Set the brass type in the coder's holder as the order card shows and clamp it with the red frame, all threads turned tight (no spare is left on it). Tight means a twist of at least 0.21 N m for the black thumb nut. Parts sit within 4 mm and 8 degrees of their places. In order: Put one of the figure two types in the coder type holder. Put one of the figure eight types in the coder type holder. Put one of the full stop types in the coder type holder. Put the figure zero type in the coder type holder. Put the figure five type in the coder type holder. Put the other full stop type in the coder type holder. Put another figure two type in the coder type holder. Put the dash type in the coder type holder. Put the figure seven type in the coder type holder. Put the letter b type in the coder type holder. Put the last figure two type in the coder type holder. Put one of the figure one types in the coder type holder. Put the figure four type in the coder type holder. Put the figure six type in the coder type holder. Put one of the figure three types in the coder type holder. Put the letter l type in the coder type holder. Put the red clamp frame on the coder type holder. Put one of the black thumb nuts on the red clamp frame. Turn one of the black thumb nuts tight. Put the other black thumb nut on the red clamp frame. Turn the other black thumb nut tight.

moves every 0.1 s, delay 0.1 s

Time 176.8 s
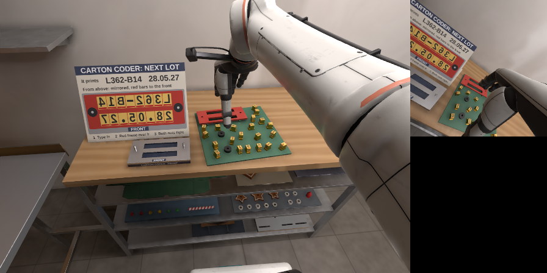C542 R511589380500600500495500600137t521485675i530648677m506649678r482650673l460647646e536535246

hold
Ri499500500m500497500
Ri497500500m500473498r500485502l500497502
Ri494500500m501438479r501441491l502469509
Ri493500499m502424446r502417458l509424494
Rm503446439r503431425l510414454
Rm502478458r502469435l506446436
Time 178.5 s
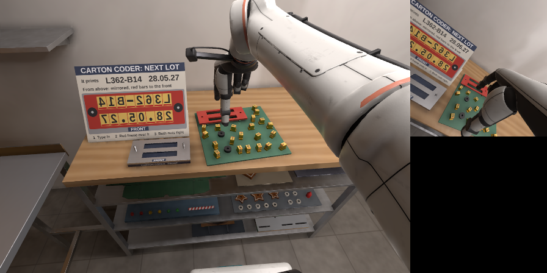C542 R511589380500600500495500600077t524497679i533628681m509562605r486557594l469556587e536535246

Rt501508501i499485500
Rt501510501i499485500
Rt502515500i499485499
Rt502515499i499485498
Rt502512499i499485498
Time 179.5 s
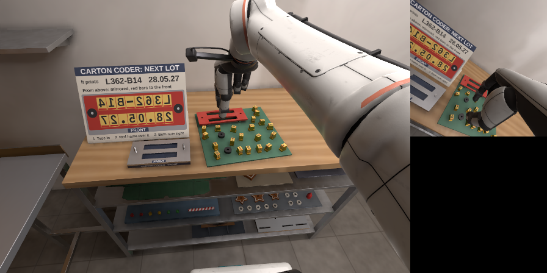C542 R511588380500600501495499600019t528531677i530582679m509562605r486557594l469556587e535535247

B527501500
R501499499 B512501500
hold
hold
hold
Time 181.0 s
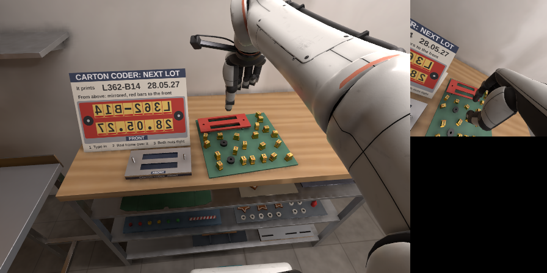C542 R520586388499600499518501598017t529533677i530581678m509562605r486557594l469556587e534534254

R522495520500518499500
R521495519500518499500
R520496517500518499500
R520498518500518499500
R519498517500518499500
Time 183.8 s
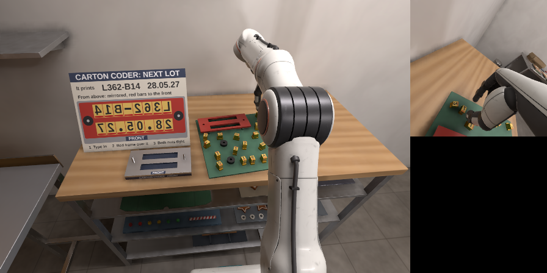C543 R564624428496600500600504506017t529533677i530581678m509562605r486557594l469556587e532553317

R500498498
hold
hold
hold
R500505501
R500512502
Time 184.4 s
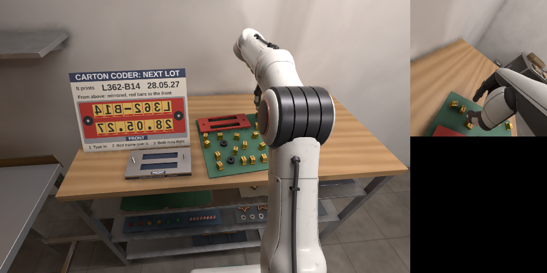C543 R564624428496600500600504506017t529533677i530581678m509562605r486557594l469556587e532553317

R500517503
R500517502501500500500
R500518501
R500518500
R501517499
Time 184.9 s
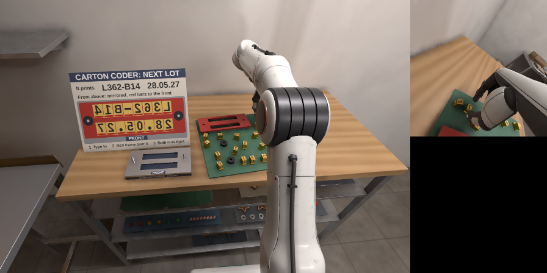C543 R563634429496600500600504506017t529533677i530581678m509562605r486557594l469556587e532554319

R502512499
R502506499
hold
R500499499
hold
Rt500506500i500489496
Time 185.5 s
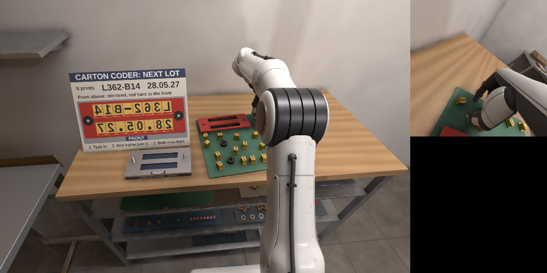C543 R564639429496600500600504506017t529533677i530581678m509562605r486557594l469556587e533555320

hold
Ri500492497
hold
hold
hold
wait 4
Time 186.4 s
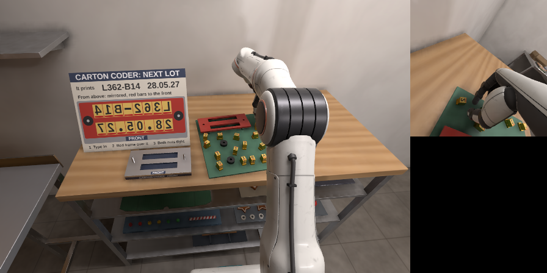C543 R564639429496600500600504506006t529539677i530571674m509562605r486557594l469556587e532555320

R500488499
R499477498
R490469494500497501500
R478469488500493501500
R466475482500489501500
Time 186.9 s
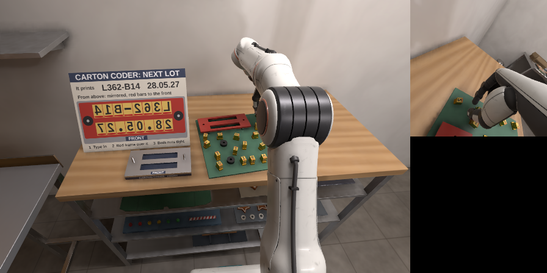C543 R559627427495600501599505511006t529539677i530571674m509562605r486557594l469556587e531551314

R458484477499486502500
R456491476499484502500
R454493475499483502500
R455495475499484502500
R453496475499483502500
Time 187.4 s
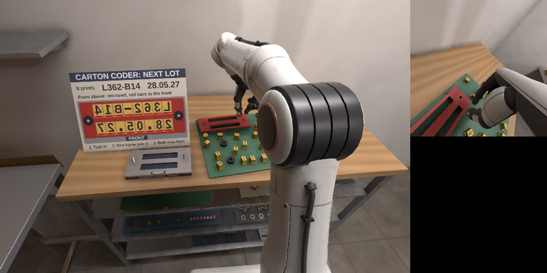C543 R537622416493600498593507537006t529539677i530571674m509562605r486557594l469556587e527542300

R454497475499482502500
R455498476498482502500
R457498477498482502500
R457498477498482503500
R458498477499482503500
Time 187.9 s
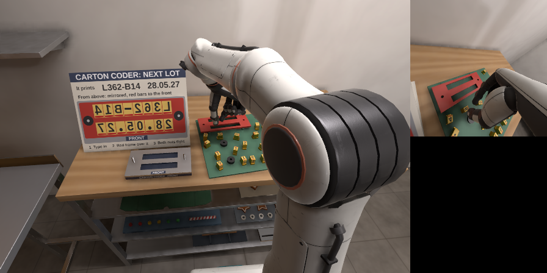C543 R509621401493599493572510568006t529539677i530571674m509562605r486557594l469556587e526536283

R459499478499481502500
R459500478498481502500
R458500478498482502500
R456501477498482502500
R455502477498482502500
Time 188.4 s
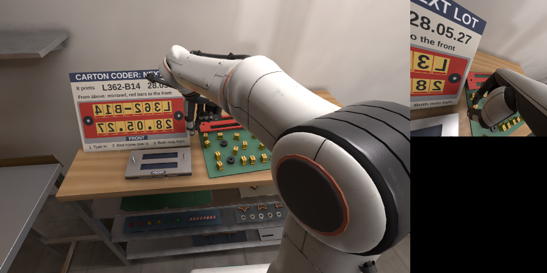C542 R488621390495599488547513588006t529539677i530571674m509562605r486557594l469556587e526535276

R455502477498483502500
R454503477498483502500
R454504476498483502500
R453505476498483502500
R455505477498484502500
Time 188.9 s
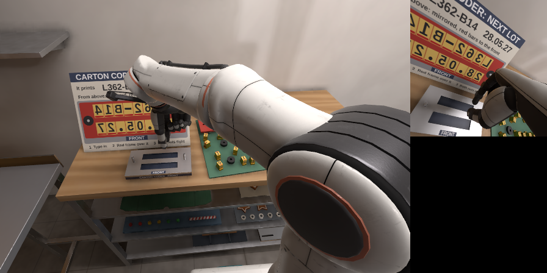C542 R460623376499599484512516598006t529539677i530571674m509562605r486557594l469556587e524535274

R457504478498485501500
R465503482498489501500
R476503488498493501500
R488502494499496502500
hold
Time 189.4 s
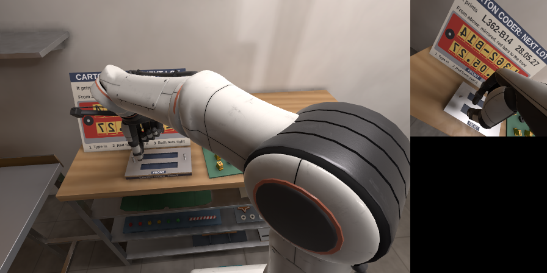C542 R443626368503598482493519598006t529539677i530571674m509562605r486557594l469556587e520535275

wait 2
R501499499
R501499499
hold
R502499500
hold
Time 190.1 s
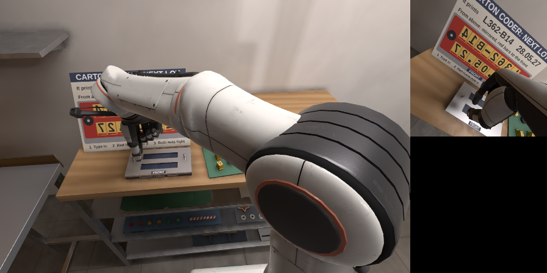C542 R443626368501598481493519598006t529539677i530571674m509562605r486557594l469556587e520535275

hold
hold
Rt500494500i500510504
hold
hold
hold
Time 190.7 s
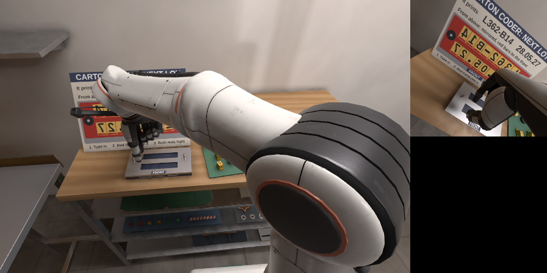C542 R443626368501598481493519598016t529534677i530580678m509562605r486557594l469556587e520535275

hold
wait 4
R509497504
R519494510
R531490516501500500500
R539489520502500500500
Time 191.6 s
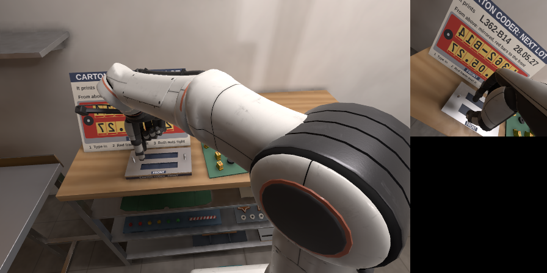C542 R449624371501598482493518598017t529533677i530580678m509562605r486557594l469556587e523535274

R543489522
R544490523502500500500
R545491525
R544491524502500500500
R545493524
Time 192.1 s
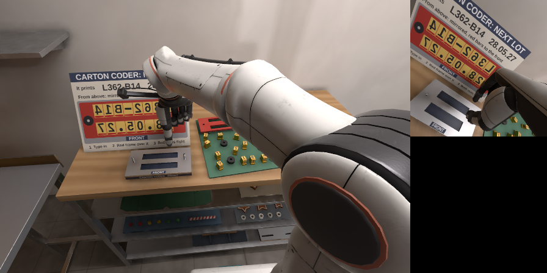C542 R470619383501599484493516598017t529533677i530580678m509562605r486557594l469556587e527534272

R545493523503501499500
R544495523
R545496524502500500500
R546498525502500500500
R546499524503500499500
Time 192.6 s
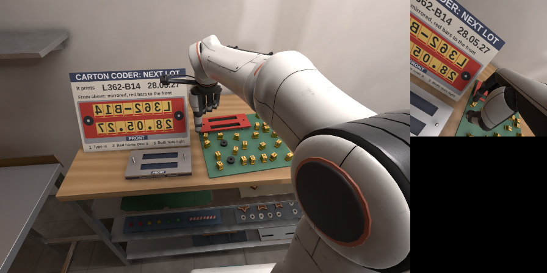C542 R494616396500599487493513599017t529533677i530580678m509562605r486557594l469556587e530534273

R544499523503500499500
R545501524
R544502523502501500500
R545502523503501500500
R545502523503500500500
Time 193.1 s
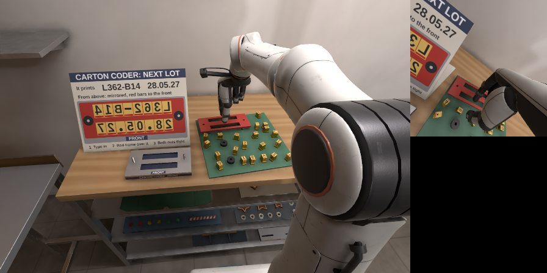C543 R521617411500600490493510599017t529533677i530580678m509562605r486557594l469556587e532536283

R545503524503500500500
R543504523
R543504523502500499500
R543505522503500499500
R541505521
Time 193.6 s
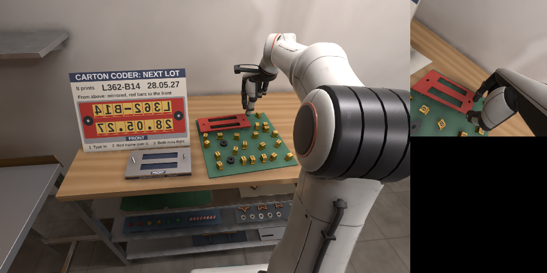C543 R544619423500600493493507599017t529533677i530580678m509562605r486557594l469556587e537539293

R533504517502501500500
R522503512
R512500505502500499500
hold
hold
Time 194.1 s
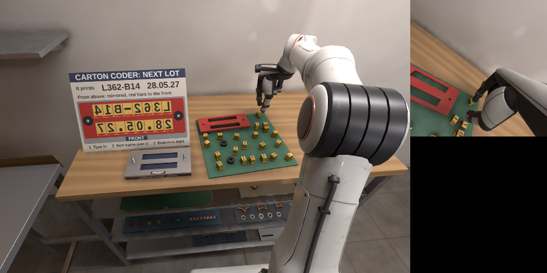C543 R559621431500600496493504600017t529533677i530580678m509562605r486557594l469556587e542543301

hold
hold
hold
R499499499
hold
R499499499
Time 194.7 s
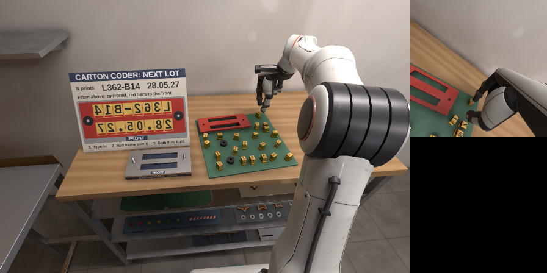C543 R559621431501600496493504600017t529533677i530580678m509562605r486557594l469556587e542543301

hold
hold
hold
R500495503500497500500
R501491507500494500500
R503489510500490500500
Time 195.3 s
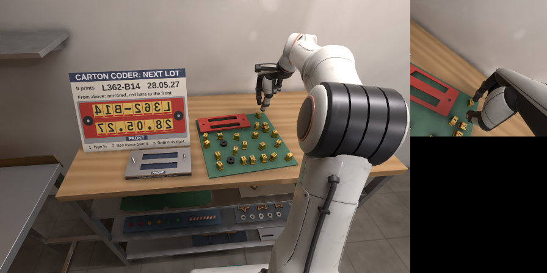C543 R559620432501600497490504599017t529533677i530580678m509562605r486557594l469556587e542544302

R503489512500486501500
R503495514500484501500
R503505514500485501500
R503518513500485501500
R503528512500487501500
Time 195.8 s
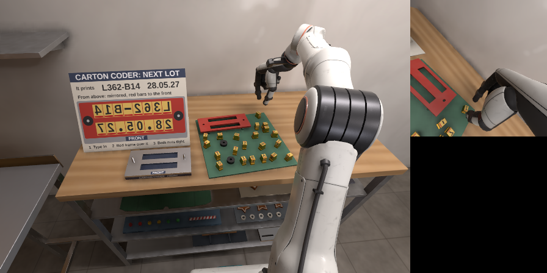C543 R560619440502600496464504593017t529533677i530580678m509562605r486557594l469556587e547551313

R502528510500490500500
R501520506501494500500
R500509501
hold
hold
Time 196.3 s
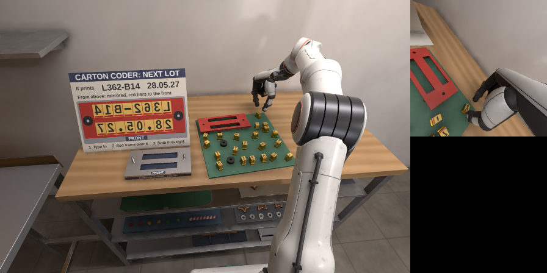C543 R561630444502600497451504587017t529533677i530580678m509562605r486557594l469556587e550559321

R500499499
R500500499
R499504498
R497509497
R497513497
